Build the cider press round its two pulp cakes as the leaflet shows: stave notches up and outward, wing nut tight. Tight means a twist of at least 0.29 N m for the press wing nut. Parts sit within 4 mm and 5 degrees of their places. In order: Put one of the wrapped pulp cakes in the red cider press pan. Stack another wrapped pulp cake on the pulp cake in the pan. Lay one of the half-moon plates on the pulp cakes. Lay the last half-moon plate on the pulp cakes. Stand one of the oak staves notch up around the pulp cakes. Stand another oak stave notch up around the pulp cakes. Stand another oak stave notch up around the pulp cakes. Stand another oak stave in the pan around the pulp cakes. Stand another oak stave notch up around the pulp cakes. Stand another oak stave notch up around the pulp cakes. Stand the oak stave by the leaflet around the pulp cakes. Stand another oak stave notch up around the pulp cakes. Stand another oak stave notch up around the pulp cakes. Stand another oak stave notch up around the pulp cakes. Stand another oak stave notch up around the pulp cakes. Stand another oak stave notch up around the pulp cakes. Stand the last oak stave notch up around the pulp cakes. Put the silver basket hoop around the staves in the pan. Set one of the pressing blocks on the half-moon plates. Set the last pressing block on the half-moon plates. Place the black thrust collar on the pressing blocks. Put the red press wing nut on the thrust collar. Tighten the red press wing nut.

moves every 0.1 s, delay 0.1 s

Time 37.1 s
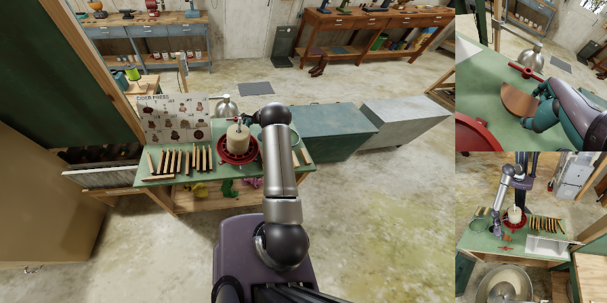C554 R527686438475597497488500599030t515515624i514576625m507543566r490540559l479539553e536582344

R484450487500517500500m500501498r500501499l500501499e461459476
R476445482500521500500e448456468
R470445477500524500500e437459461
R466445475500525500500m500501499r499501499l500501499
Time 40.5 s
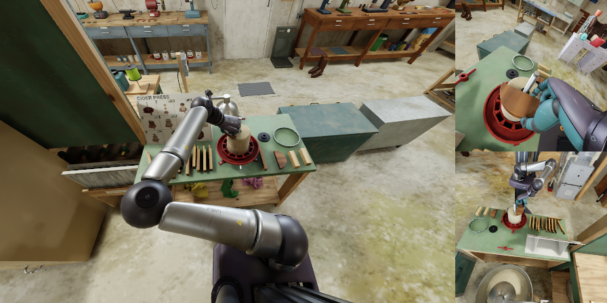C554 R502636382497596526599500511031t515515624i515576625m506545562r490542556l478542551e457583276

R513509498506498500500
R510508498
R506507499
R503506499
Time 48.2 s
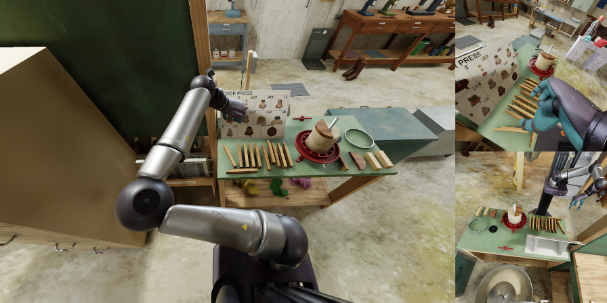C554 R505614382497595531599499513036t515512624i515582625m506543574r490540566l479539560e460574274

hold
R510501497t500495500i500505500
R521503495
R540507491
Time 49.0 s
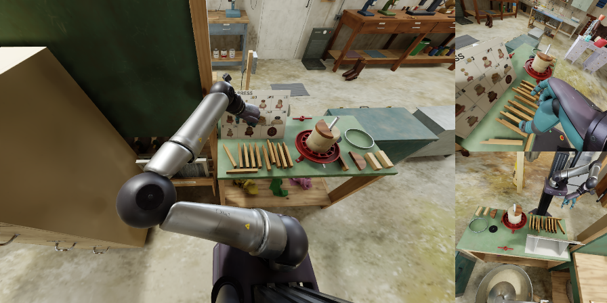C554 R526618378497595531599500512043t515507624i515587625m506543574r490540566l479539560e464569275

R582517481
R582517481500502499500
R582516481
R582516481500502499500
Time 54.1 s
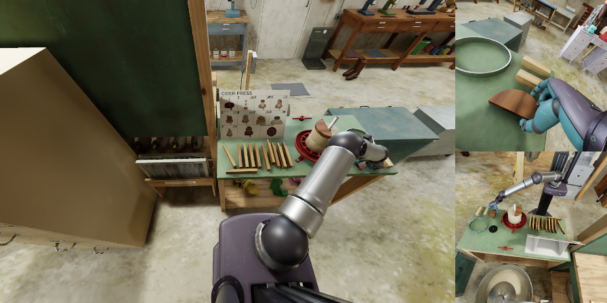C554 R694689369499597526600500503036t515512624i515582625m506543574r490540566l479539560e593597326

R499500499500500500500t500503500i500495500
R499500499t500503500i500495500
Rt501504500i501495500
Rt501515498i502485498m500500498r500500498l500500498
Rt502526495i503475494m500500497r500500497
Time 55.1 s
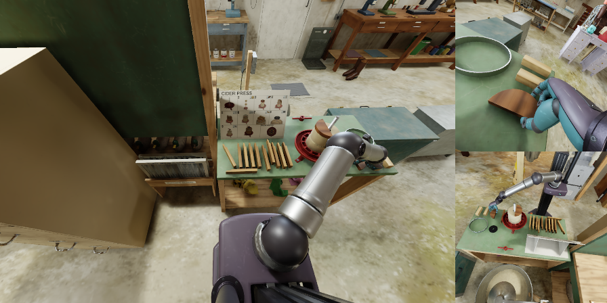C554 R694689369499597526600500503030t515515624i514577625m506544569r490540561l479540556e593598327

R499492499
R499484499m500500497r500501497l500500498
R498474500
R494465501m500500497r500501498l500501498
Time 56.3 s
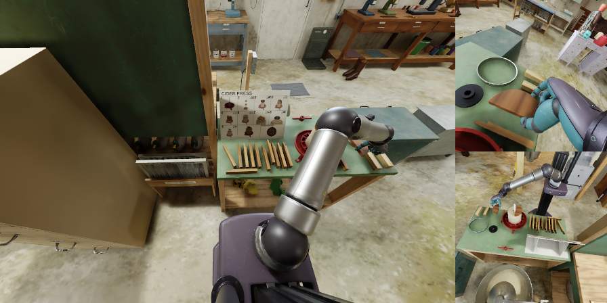C554 R676658376500597526600500503031t515515624i514577625m506545563r490543556l478542552e570572330

R448448517
R449449517
R448452517
R450461516
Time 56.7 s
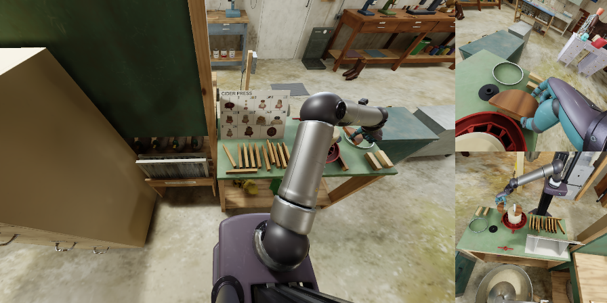C554 R662643381500597526600500503031t515515624i514577625m506545563r490543556l478542551e558564330

R453474513
R460489508
R470501504
R482506501
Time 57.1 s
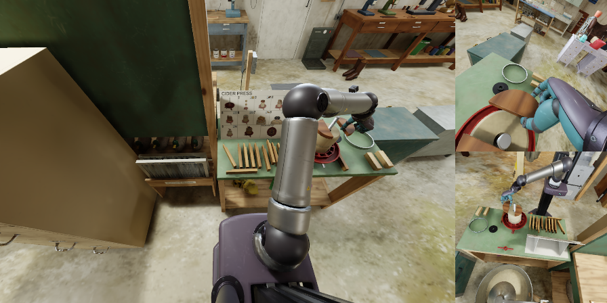C554 R646633386500597526600500503031t515515624i514577625m506545563r490543556l478542551e542559329

R491506499t501530493l500500499
hold
hold
hold
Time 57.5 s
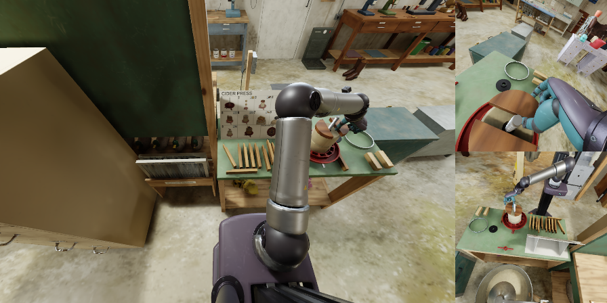C554 R642635386499597526600500503031t513515624i514577625m506545563r490543556l478542551e541559329

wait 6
R500499500
hold
hold
hold
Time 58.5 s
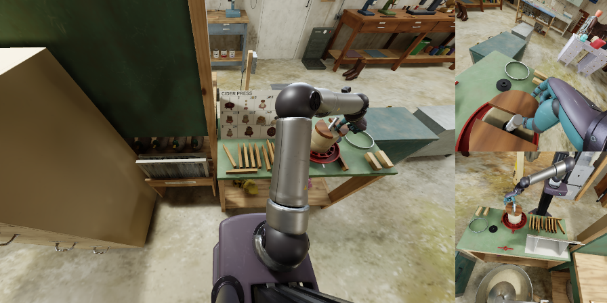C554 R642635386499597526600500503031t513515624i514577625m506545563r490543556l478542551e541559329

hold
R496504499503501500500
R492508499506502501500
R490510499506502501500
R492508499
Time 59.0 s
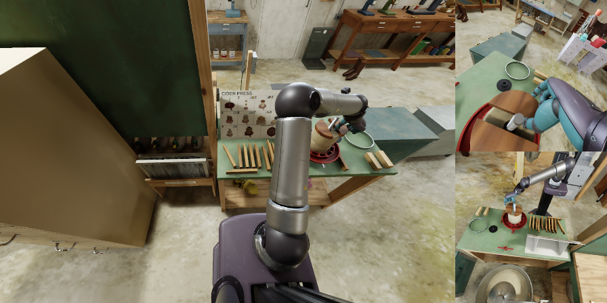C554 R641637386499596528600500502031t513515624i514577625m506545563r490543556l478542551e540558329

R495506499
R498506499
R499504499t504530493
hold
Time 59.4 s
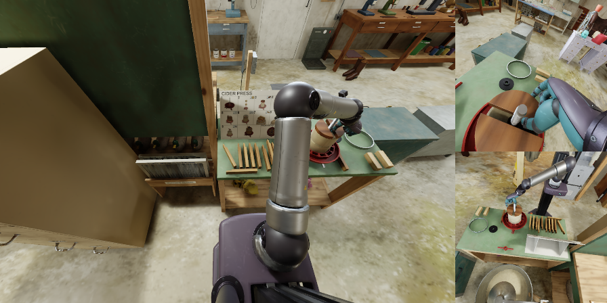C554 R639639387499595531600501501031t513515624i514577625m506545563r490543556l478542551e540558329

hold
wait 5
R499501499500501500500t503523496i504478496
Rt501508499i501492499
Rt500499500i500501500
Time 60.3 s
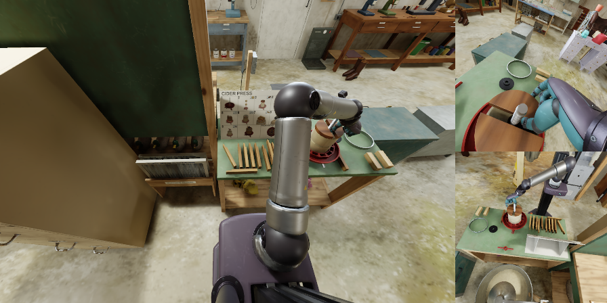C554 R639640386499595531600501501031t514515624i515577625m506545563r490543556l478542551e540558329

R499501499t500497500i499503500
Rt500495500i499504500
hold
hold
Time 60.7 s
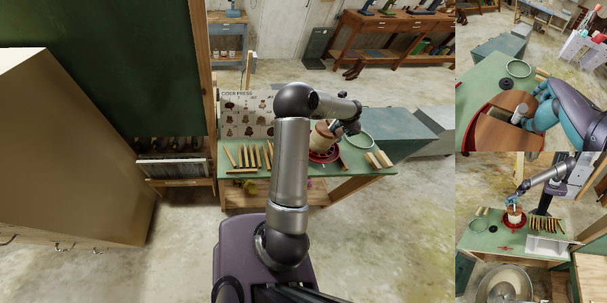C554 R639640386499595531600501500036t514512624i514581625m506545563r490543556l478542551e539558329

Rt499497500i500500499
Ri500499500
hold
Rt499498500
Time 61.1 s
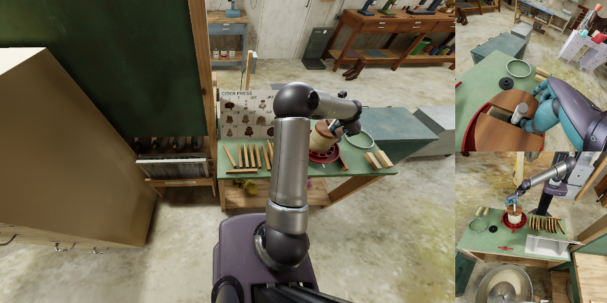C554 R639640386499595531600501500038t514510624i514582625m506545563r490543556l478542551e539558329

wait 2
R499492499e496501500
R499482499
R499466499
R500452499499500500500m500500501r500499501l500500501
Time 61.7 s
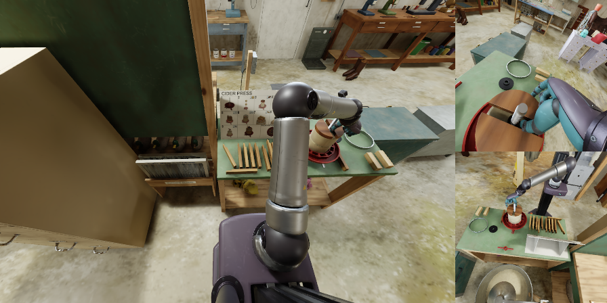C554 R639637386499595531600501500039t513509624i514581625m506545563r490543556l478542551e538557328

R499437500497499500500t501501500i501500500m500499504r500499502
R496429501495499500500t502506500i501494500m500498511r500497510l501497509
R479433506494499499500t502512500i501488500
R459445511494500500500t502512500i501488500
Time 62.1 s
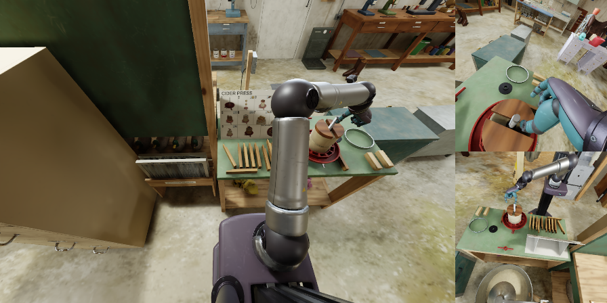C554 R638618387499596528600501501034t514512624i514578625m507543570r490541561l478539555e535553324

R439465518494499500500t501511500i501488500e458499495
R429483521494499500500t500510500i500495500r500500501e452504497
R425504522493499500500t500509500i500495500e451510500
R428522521493500500500t500502499i500496499
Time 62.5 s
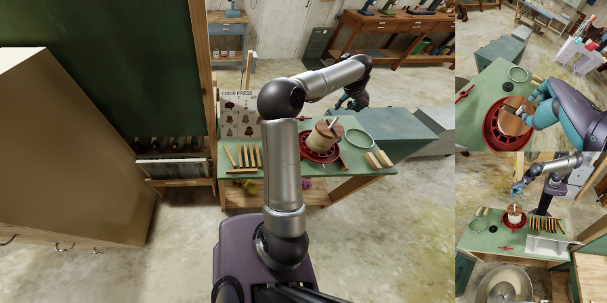C554 R620607392499598522600500502014t515525624i515566625m507543574r490540566l478539560e521553323

R439542517493500500500t501509497i502486496m500500498r500500498l501501498
R452557514494500500500t500503499i500496499m500501500r500500499l501501500
R466570510494499500500t501513497i502490497m500500498r500500498l500501498
R475576507494499500500t502519494i503485494m500500497r500500497l500500497
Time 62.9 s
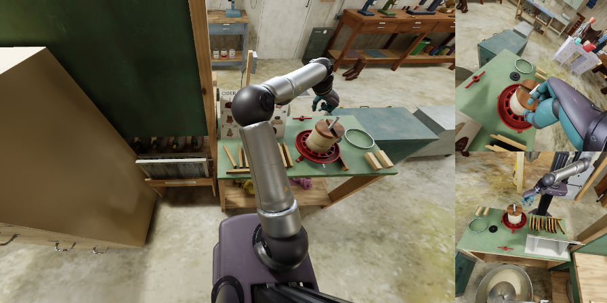C554 R603617397500599516600500502003t516532623i516557623m507543573r490540565l479539559e512558324

R480579505494499500500t500498501i500503501m500500501r500500501l500500501
R482580505494499500500t499490503i498511504l500500502
R482581505494499500500r500500502l500500502
R483580505494499500500r500500501l500500501e489548524
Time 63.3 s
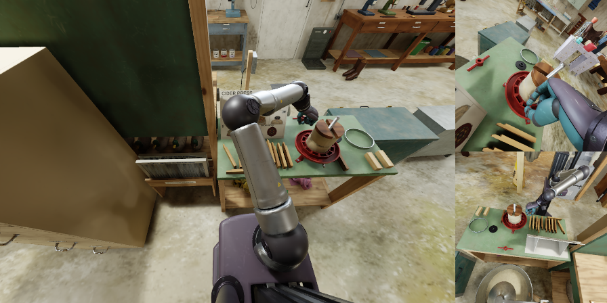C554 R594645400500600508600500503003t516533623i516560625m507544573r490540565l478539559e506571332

R485575504494500500500i499502500e491548522
R486566504495499499500
R489552502
R492538501498500500500
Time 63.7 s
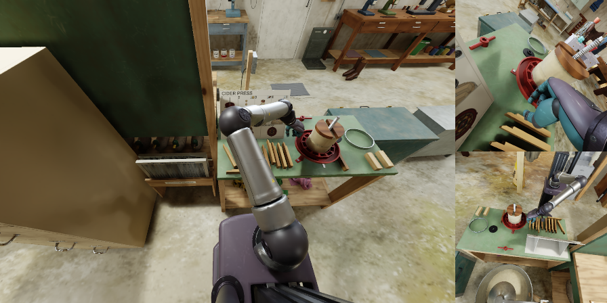C554 R589669401500600501600500504008t515530624i515563625m507544574r490540566l478539560e504585338

R496522500
hold
hold
hold
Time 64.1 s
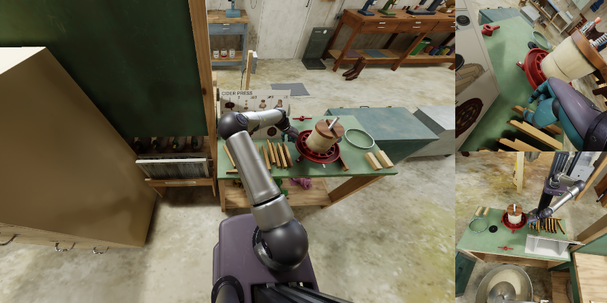C554 R588676401500600500600500504008t515530624i515563625m507544574r490540566l478539560e503589339

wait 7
R501506499
R501514499
R501523499
R501527499
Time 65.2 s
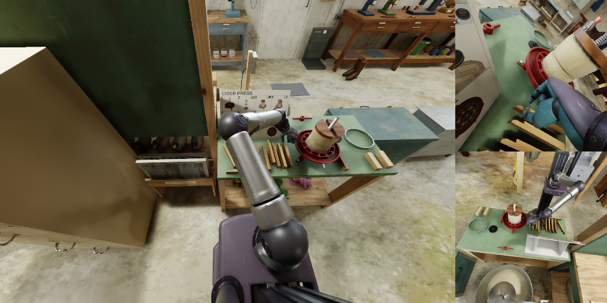C554 R588679401500600500600500504008t515530624i515563625m507544574r490540566l478539560e503590340

R501524499
R501518499t500504500i501496500
R501511499
R501506499i500496500
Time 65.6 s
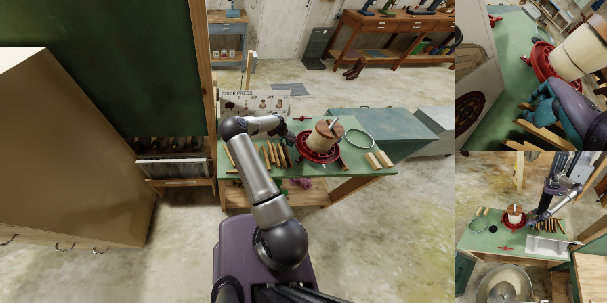C554 R588686401500600500600500504006t515532624i516561625m507544574r490540566l478539560e504594341

Rt500504500i500496500
Ri500496500
Rt499503500i500496500
Rt499500500i500499500
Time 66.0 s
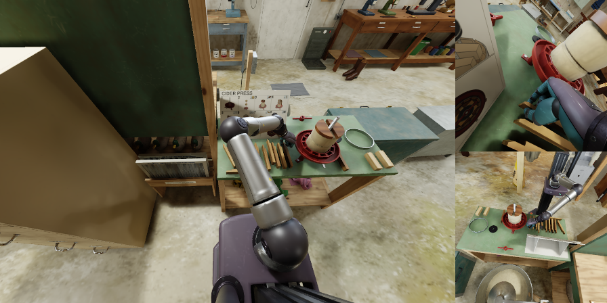C554 R588687401500600500600500504000t515535624i516557626m507544574r490540566l478539560e504595342

Rt500504498i501496498l501500499
Rt501508497i501492497m500500497r500500497l501500497
R501497499t501510497i501490497
R501492499i501492497m500500497r500500497
R501483498t501508498m500500497r500500497l500500498
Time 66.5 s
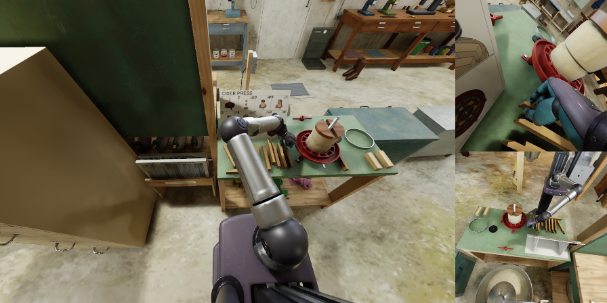C554 R588687401500600500600500504000t515536624i516556625m507544571r490540563l479539557e504595342

R500474497m500500497l501500498
R500464493m500500497r500500497l501501498
R501455489t501507498i501493498m500500497r500500497l500501498
R501448479
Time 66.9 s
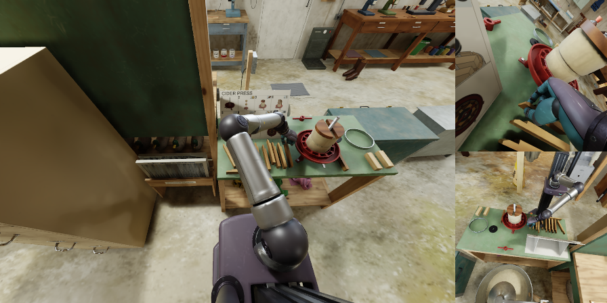C554 R588679400500600500600500504000t515536624i516556625m507544568r490540560l479540555e503588339

R501443468m500500497r500501497l500500498
R502440457m500500497l500501498
R502440449
R507440448499504502500m500501498r500501499l500501499e492455465
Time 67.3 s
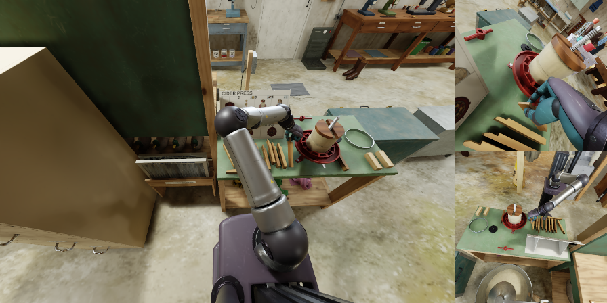C554 R588661391500600501600500504000t515536624i516556625m507544565r490541557l479541552e500573330

R514439452498512504500
R528442457498521506500
R543450459497527508500r499501499
R557458458498531509500
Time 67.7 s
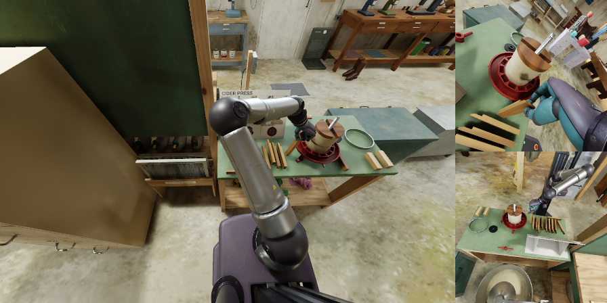C554 R592644378497600500600503494000t516536624i516556625m507545563r490541557l478542552e500564324

R565465458498532510500
R569469460500533510500
R573473465500533510500
R575477472501532509500
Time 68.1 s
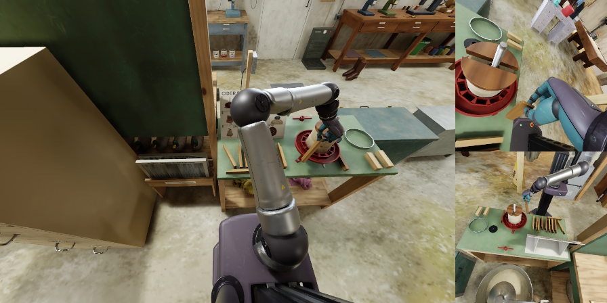C554 R613631363486599501589513457000t516536624i516555625m507545563r490542556l478542551e521561330

R577482481502531509500
R574487490503529508500
R569491496503526507500
R561495501504523506500
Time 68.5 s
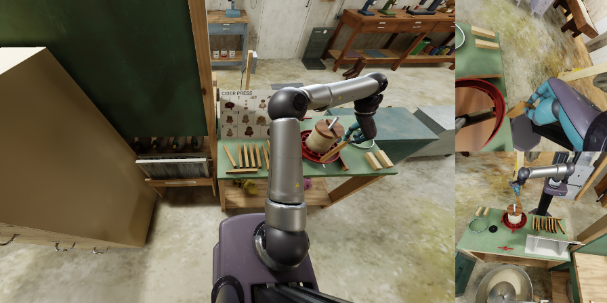C554 R636625359478597509568522430000t516537624i516555625m507545563r490542556l478542551e549568335

R553499503504521506500
R541503506503516504500
R528508509502510503500
R514511510
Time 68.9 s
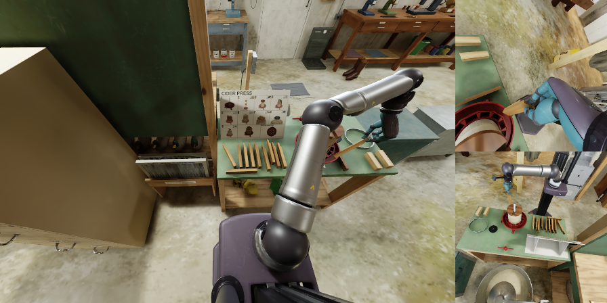C554 R652625360476595517549528418000t516537624i516554625m507545563r490542556l478542551e571577333

R503511509
R497508506
hold
hold
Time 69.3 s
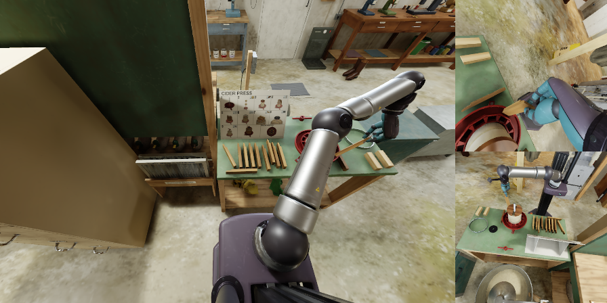C554 R654629363475595518547529417000t516536624i516555625m507545563r490542556l478542551e574579333

hold
hold
hold
hold
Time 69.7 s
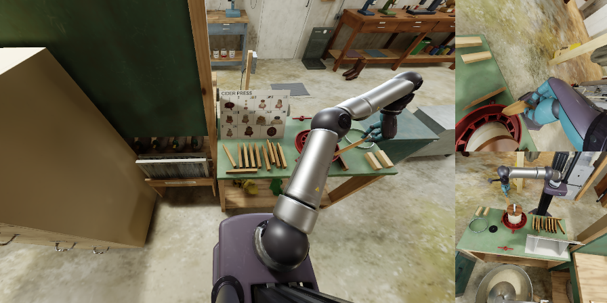C554 R654629364475595519547529417000t516536624i516556625m507545563r490542556l478542551e574579333

hold
R499499499
hold
R498499499
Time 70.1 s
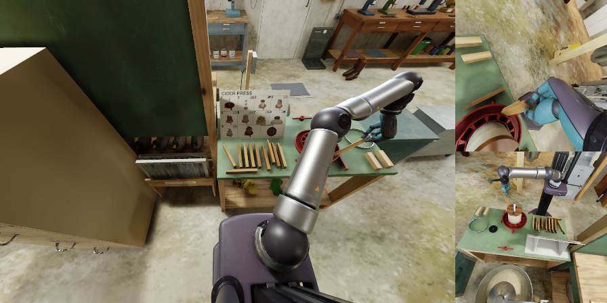C554 R654629364475595519547529417000t516536624i516556625m507545563r490542556l478542551e574579333

hold
hold
R498499499
hold
